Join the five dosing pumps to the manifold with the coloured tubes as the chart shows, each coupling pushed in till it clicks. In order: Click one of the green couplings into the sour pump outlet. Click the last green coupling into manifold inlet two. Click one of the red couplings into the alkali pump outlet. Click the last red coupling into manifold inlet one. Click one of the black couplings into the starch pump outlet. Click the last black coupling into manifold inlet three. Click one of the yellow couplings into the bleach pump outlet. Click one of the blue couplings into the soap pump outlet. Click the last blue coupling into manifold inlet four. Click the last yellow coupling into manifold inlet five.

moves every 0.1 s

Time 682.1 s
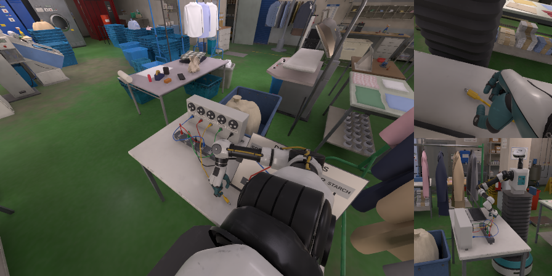C544 R526666325537589474432507427014t517526607i517567608m506544575r490540567l479539560e582594314 E451544

R501511498
R499503500500500500500
hold
hold
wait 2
R501501493
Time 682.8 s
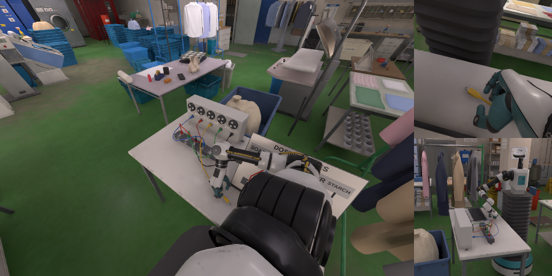C544 R526668325537589473432506427014t517526607i517567608m506544575r490540567l479539560e581598311 E451544

R504503486500500501500
R505504484
R504505485500500502500
R502509490
R500512496
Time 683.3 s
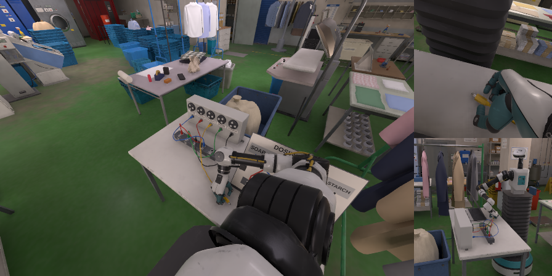C544 R528671319535590473432504427014t517526607i517567608m506544575r490540567l479539560e584596309 E451544

R499510499
R499506500
R499503500
hold
Ri500501501m500500499
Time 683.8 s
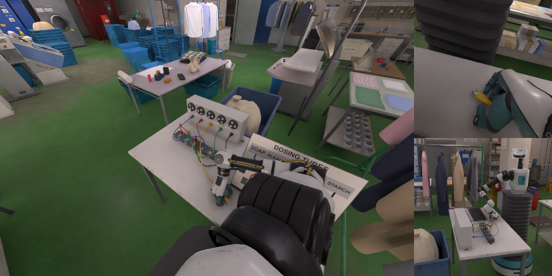C544 R528675318534590473432504427014t517526607i518566607m506544575r490540567l479539560e583601306 E451544

hold
Rt500505500i500496501
hold
hold
Rt500502500i500496501
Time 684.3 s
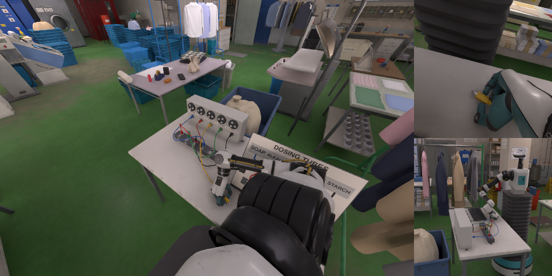C544 R528675318534590473432504427008t517531607i518563607m506543574r490540567l479539560e583601306 E451544

Rt500502500i500496501
Ri500496501
Rt500503500i500495501
Rt500499500i500499500
Rt501507496i501493496m500500499r500500498l500500499
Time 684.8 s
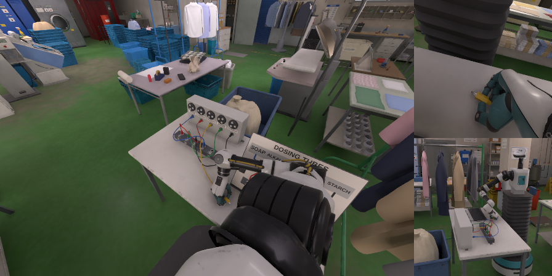C544 R528674318534590473432504427004t517532607i518559608m506543574r490540567l479539560e583601307 E451544

Rt502516490i503485490m500500497r500500497l501500497
R500499500t503522486i504481487
R499495500t503520488m500500497r500500497l501501497
R498489499t503517492i502483490m500500497r500500497
R499484499t503512495i502487493m500500497l500500498
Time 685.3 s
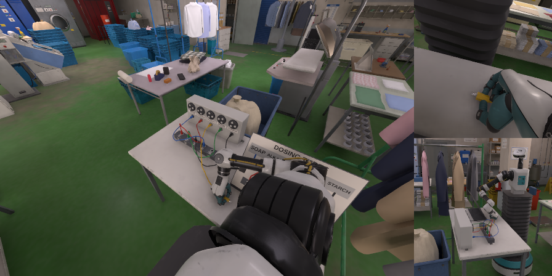C544 R528673318535590473432504427000t516536604i519558607m506544570r490540562l479540556e584599307 E451544

R500480500t503507497i501491496m500500497r500500497l500500498
R499475500m500500497l500500498
R499473500m500500497r500501497l500501498
R499481499t502510495i502490494m500500497r500501497l500501498
Rl500501498
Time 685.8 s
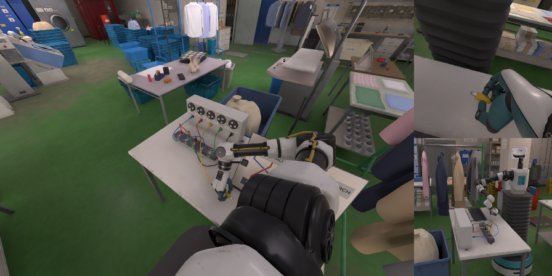C544 R528662318535590473432505427001t518535605i519558607m506544565r490541558l478541553e586579319 E451544

Rt501509496i501491495m500501498r500501498l500501498
R499499500
R498498501501500499500m500501499r500501499
R492491505506499495500
R484483509512497490500
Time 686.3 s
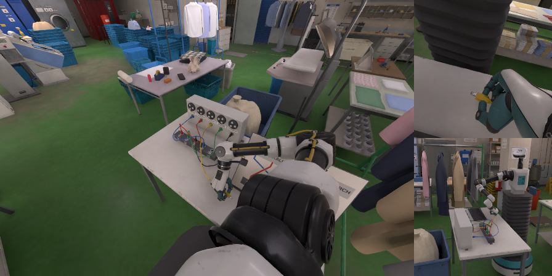C544 R527661319537590476433509427002t517535605i518558607m506545563r490542556l478542551e586579319 E451544

R479477513519498488500
R477474516523500489500t502510495i502490494r500501499
R479473517526502491500t503512494i503488493
R480474518526504494500t503515492i503486491
R482477519526506498500t503517491i502484490
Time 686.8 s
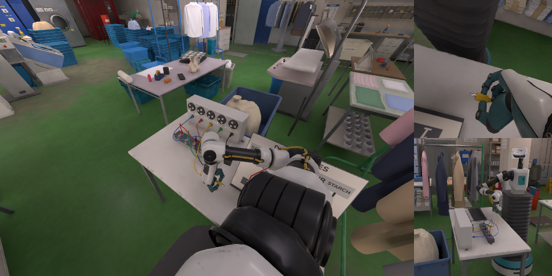C544 R518648330553584511436548440001t517535605i522557607m506545563r490543556l478542551e580597314 E451544

R484480522526508501500t503518490i500482488
R486484524526510504500t505520488i503480486
R488487526525511506500t505520488
R490490528524511507500i504481487
R491492530523511508500
